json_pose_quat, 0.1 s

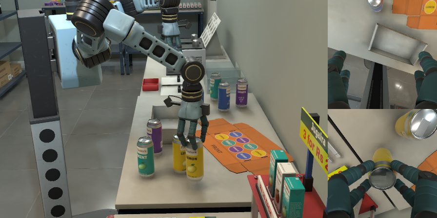R 294 -553 160, 1 -1 -100, 75 66 0, 24, tips 19 -20 130, 19 20 130, -19 26 131, -19 -26 131. L 409 -49 297, 0 0 -100, 0 -100 0, 112, tips 19 66 131, 19 -66 131, -19 -66 131, -19 66 131. Base. Camera -140 -1582 699, 30 88 -36, 94 -33 -3
{"right": {"position": [0.294, -0.553, 0.160], "rotation": [0.009, 0.412, 0.911, -0.002], "gripper": 0.024, "thumb": [0.019, -0.020, 0.130], "index": [0.019, 0.020, 0.130], "middle": [-0.019, 0.026, 0.131], "ring": [-0.019, -0.026, 0.131]}, "left": {"position": [0.409, -0.049, 0.297], "rotation": [0.001, -1.000, -0.001, 0.002], "gripper": 0.112, "thumb": [0.019, 0.066, 0.131], "index": [0.019, -0.066, 0.131], "middle": [-0.019, -0.066, 0.131], "ring": [-0.019, 0.066, 0.131]}, "base": [0.000, 0.000, 0.000]}

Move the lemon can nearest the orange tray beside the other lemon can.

{"right": {"position": [0.255, -0.540, 0.159], "rotation": [0.001, 0.415, 0.910, 0.001], "gripper": 0.009, "thumb": [0.018, -0.009, 0.126], "index": [0.019, 0.001, 0.122], "middle": [-0.019, 0.000, 0.121], "ring": [-0.019, 0.000, 0.121]}, "left": {"position": [0.408, -0.049, 0.298], "rotation": [0.000, -1.000, -0.001, 0.001]}}
